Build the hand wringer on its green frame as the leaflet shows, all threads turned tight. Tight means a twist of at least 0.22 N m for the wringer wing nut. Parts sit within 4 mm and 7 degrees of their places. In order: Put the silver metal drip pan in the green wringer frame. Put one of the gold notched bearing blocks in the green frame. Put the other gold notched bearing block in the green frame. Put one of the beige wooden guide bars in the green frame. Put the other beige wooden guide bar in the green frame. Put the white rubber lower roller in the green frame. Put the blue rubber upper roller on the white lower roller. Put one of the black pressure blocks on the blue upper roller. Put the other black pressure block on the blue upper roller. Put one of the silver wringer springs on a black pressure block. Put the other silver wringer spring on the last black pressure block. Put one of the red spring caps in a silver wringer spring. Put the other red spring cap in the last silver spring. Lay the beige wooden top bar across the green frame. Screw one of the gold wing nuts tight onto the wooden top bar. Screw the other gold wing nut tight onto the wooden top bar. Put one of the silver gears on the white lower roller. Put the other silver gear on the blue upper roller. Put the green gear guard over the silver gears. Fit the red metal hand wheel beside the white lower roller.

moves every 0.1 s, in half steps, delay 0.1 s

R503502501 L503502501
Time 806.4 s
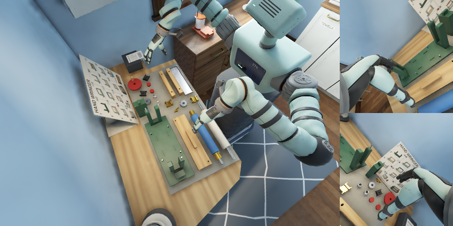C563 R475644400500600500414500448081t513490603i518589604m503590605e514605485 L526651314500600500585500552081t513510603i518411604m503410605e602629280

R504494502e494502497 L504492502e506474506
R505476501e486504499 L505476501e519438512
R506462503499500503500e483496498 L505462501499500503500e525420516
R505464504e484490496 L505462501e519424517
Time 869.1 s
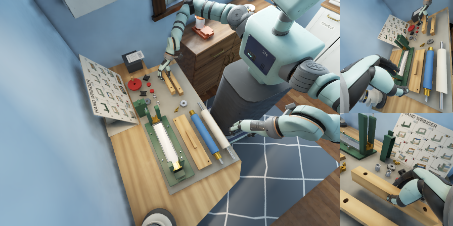C563 R482697411517591464409501458020t513524604i517556605m503557605e522646506 L556640299500600500596500473041t513488605i518434606m503435605e650613286

R548484422e469508446
R552484413e465508435
R550484409
R547486409
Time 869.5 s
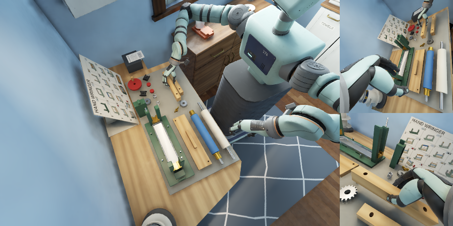C563 R491693395517591463409500458020t513524604i517556605m503557605e516649495 L556640299500600500596500473041t513488605i518434606m503435605e650612286

R543486406
R540488405
R533490405498500501500
R527492402
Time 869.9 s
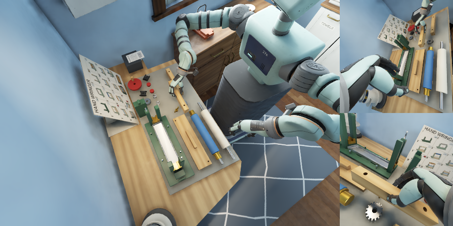C563 R501690374517591463409500458020t513524604i517556605m503557605e510653475 L556640299500600500596500473041t513488605i518434606m503435605e650612286

R521496400
R514498400
R502500400e513490398
R491500399
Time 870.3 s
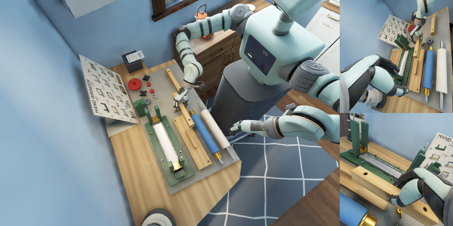C563 R506689351517591463409500458020t513524604i517556605m503557605e510655452 L556640299500600500596500473041t513488605i518434606m503435605e650612286

R477498403498500504500
R464500408
R452506419
R447514431
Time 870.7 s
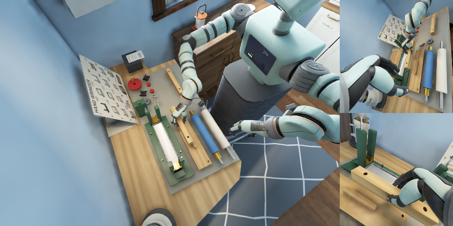C563 R501689328517592464410500457020t513524604i517556605m503557605e517653430 L557640299500600500596500473041t513488605i518434606m503435605e650612286

R462532457497500502500
R480546486
R491532500
R496512505
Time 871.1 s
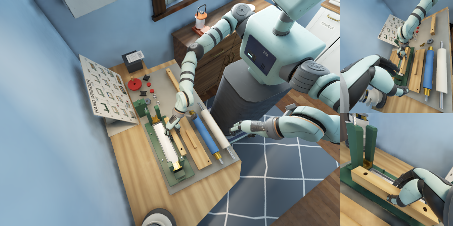C563 R494696317517592463410499457020t513524604i517556605m503557605e525654417 L557640298500600500596500473041t513488605i518434606m503435605e650612286

Rt502526489m501490496
R500500504
hold
R499504505
